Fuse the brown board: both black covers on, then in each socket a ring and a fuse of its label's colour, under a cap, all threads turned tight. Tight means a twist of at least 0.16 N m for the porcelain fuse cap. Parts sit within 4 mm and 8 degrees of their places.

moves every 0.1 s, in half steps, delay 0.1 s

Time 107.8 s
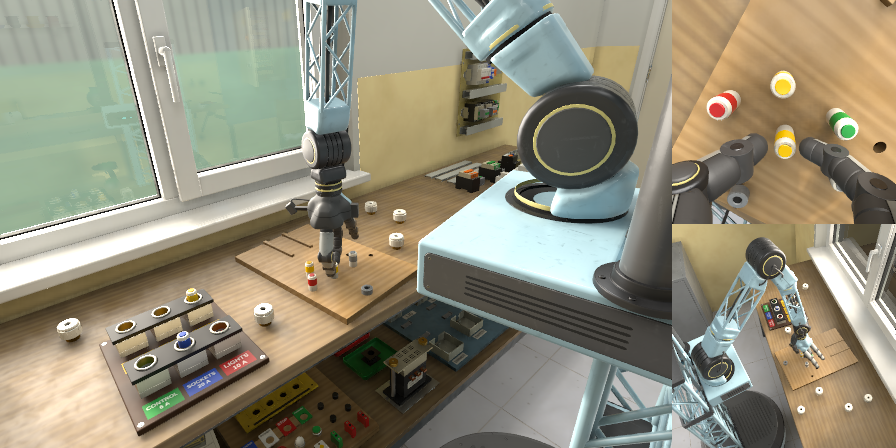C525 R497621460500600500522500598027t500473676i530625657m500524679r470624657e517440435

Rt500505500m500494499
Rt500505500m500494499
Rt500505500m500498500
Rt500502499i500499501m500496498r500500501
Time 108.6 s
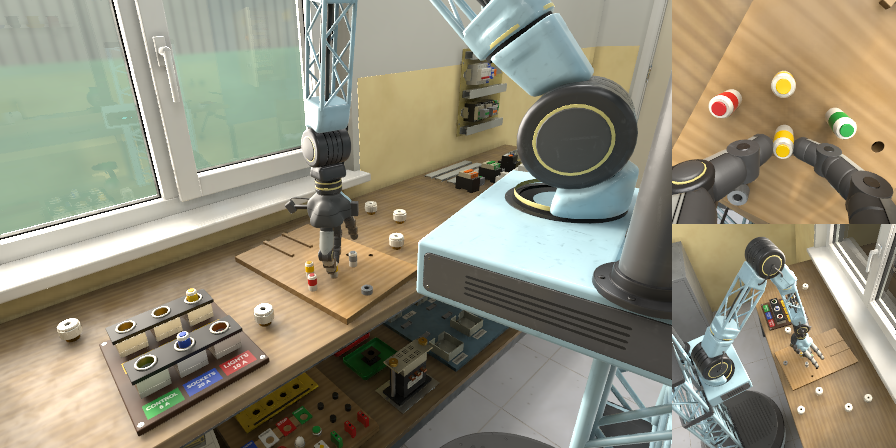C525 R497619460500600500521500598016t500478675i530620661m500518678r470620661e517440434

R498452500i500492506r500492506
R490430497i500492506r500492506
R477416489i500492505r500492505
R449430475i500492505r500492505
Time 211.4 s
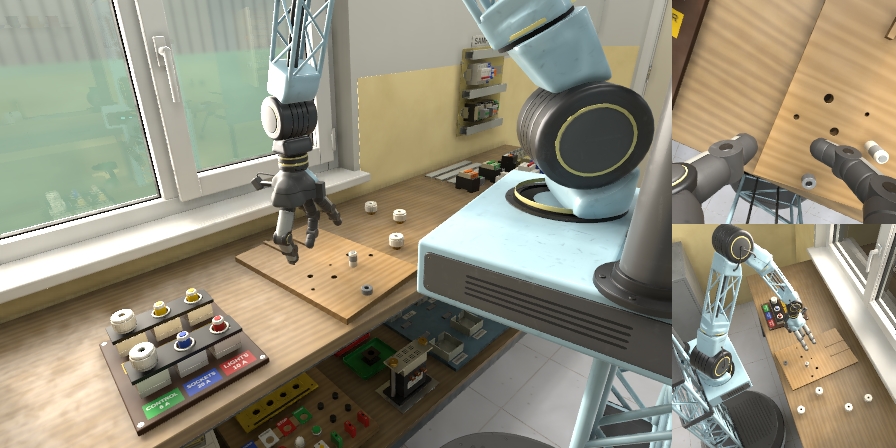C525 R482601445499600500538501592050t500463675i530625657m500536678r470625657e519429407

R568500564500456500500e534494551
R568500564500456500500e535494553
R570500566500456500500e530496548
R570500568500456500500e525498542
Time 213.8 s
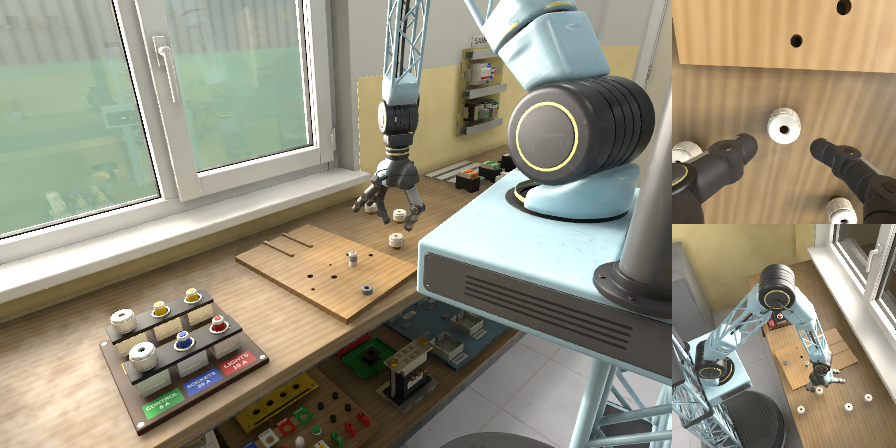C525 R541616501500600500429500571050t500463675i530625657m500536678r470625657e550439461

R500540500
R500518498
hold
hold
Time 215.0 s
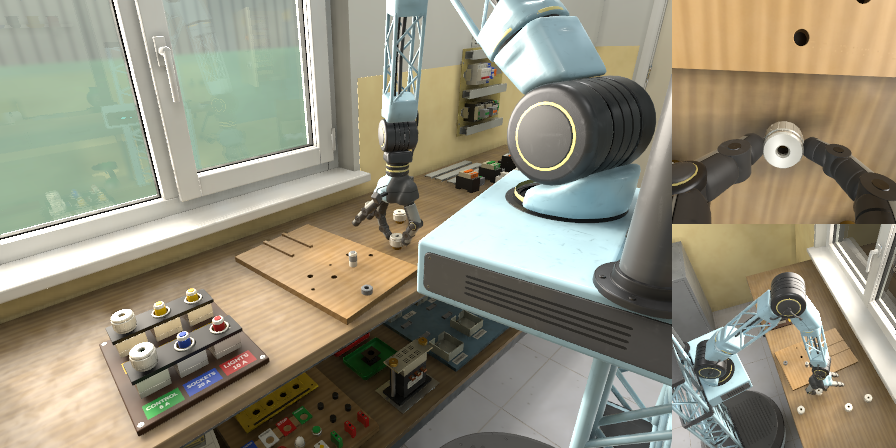C525 R541625501500600500429500571034t500469676i530625657m500527679r470625657e548445469

Rt500508498m500486496
Rt500510497m500485495
Rt500511497
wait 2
R500484500
R500462500500498500500
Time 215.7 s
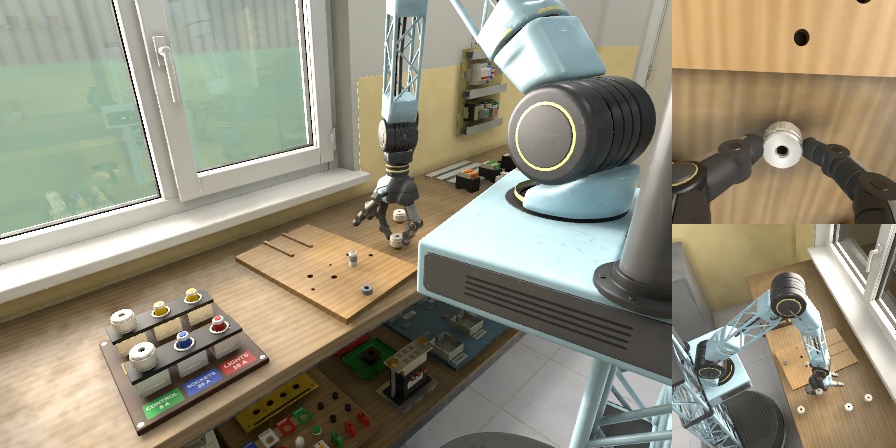C525 R541625501500600500429500571032t500470676i530625657m500525678r470625657e548445469

R496432499500490500500
R489414494500480500500
R468412480500466500500
R444424464498452500500
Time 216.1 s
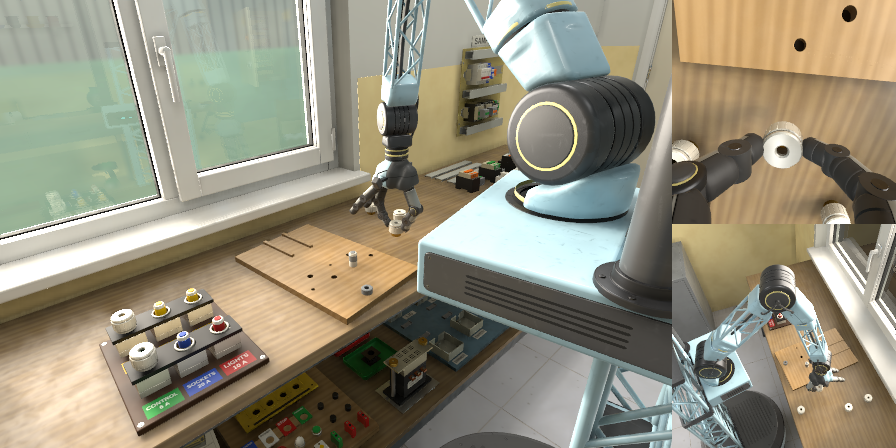C525 R540612500500600501424500565032t500470676i530625657m500525678r470625657e551436459

R422448451498442500500
R410470446500436500500
R407486443500432500500
R405496441498428500500
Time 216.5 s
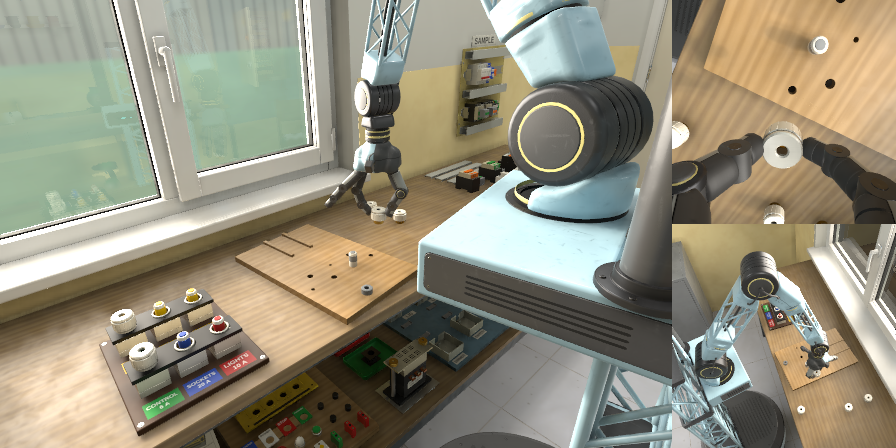C525 R525600491500600501404500529032t500470676i530625657m500525678r470625657e550428445

R405500441498424500500
R405500441500422502500
R403500441500420502500e467508488
R405500441498418502500e467510492
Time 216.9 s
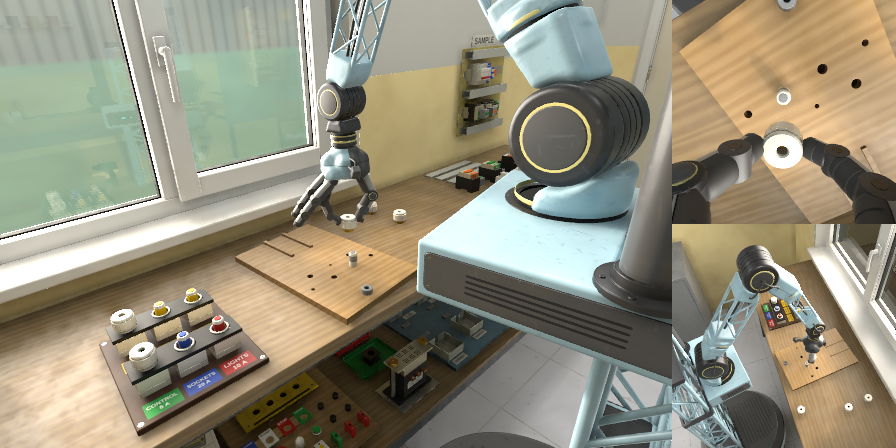C525 R505600478500600500403501474032t500470676i530625657m500525678r470625657e544428441

R405500441498416502500e470512498
R407500441500416502500e471514504
R405500441500416502500e471518506
R405500441500414502500
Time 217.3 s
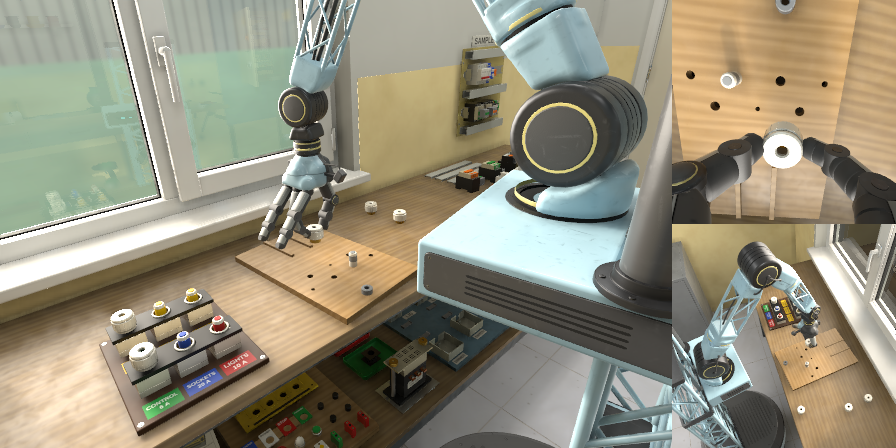C525 R482600464500600500444500417032t500470676i530625657m500525678r470625657e534432440

R405500443500414502500
R407500441498416500500
R405500441498416500500
R405500441500418502500
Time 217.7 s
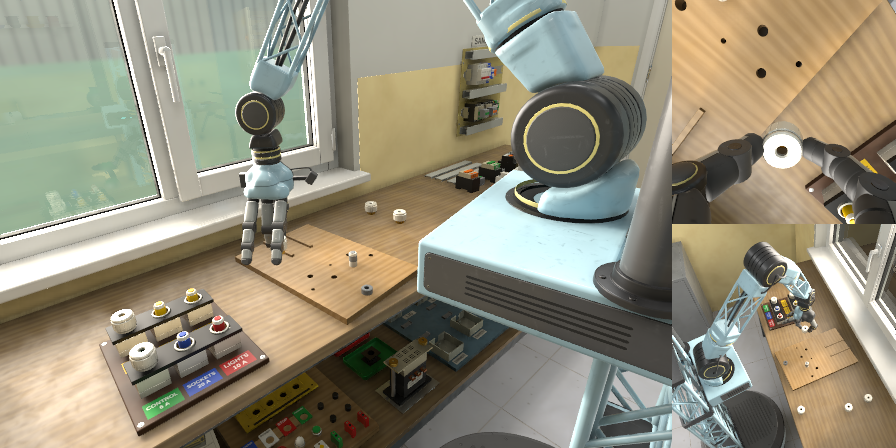C525 R464600453501600500497500400032t500470676i530625657m500525678r470625657e529436442

R405500441500420502500
R405500441500422502500
R405500443498426502500
R407500441498428502500
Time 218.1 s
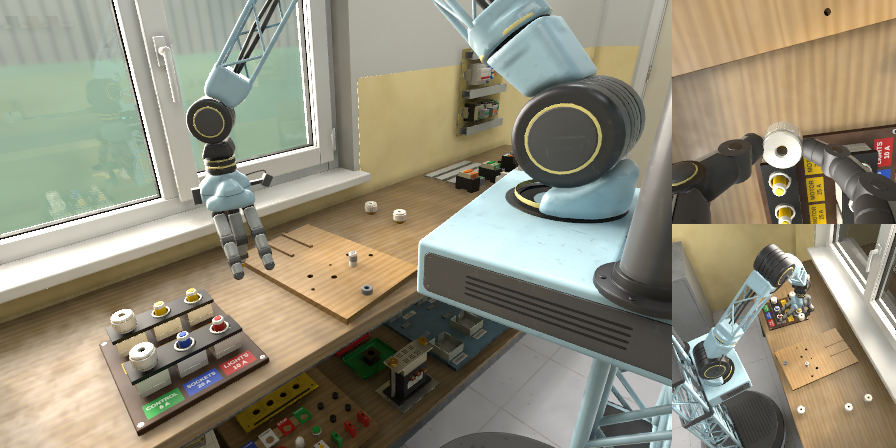C525 R441600439501600500560500420032t500470676i530625657m500525678r470625657e517447447

R407500441500432502500
R405502441500436502500
R409502441500444502500
R416504448500452502500
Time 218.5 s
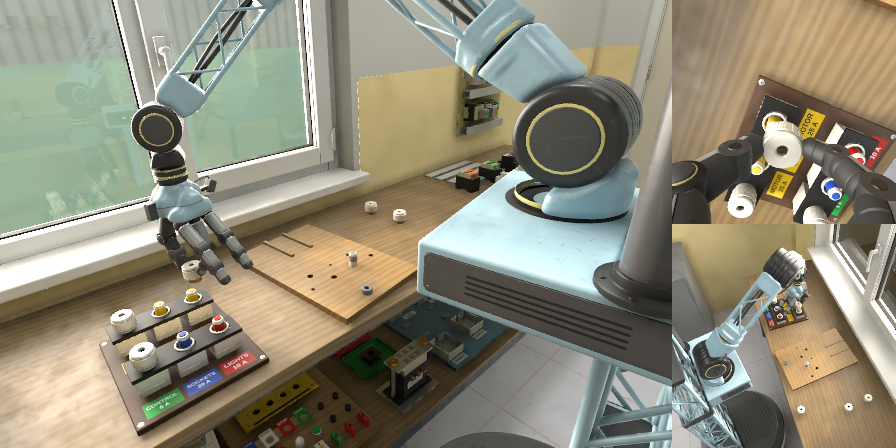C525 R423600428501600500589499454032t500470676i530625657m500525678r470625657e508456448

R435506459500464502500
R457506472500478502500
R480504487
R494500497500498502500
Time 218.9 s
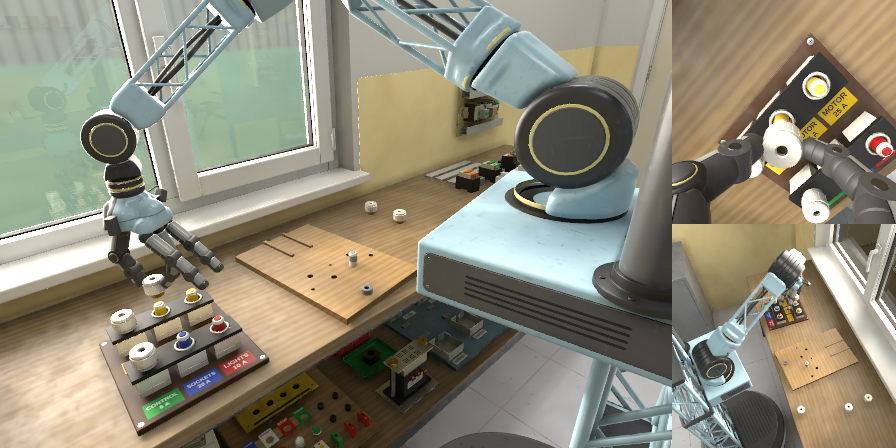C525 R408601419501600500598499480032t500470676i530625657m500525678r470625657e499466446

hold
R502498500500500502500
hold
hold
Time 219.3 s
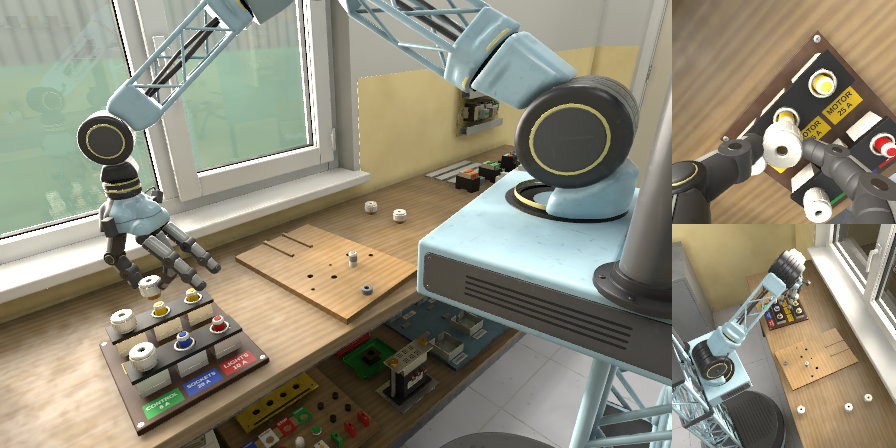C525 R408601418500600500598500481032t500470676i530625657m500525678r470625657e498466446

R506512503499500504500
R510526503501500506500
R510538501
R504542501
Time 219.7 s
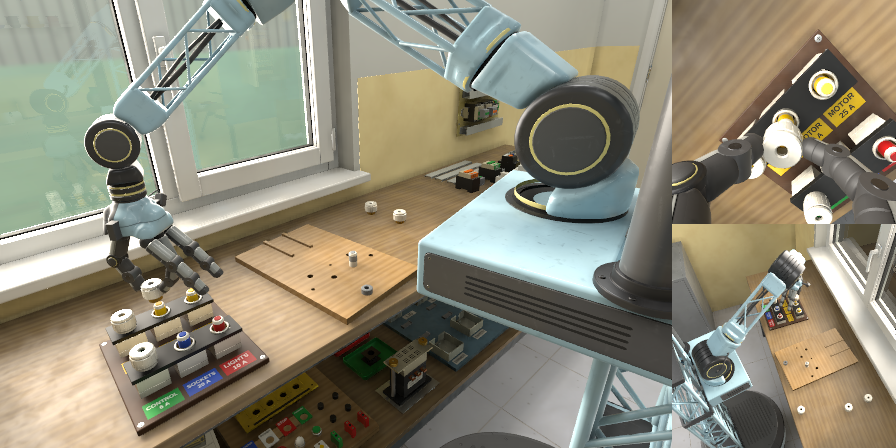C525 R409604419498600500598502482032t500470676i530625657m500525678r470625657e499466446

R500536500
R500522500
R500510500
hold
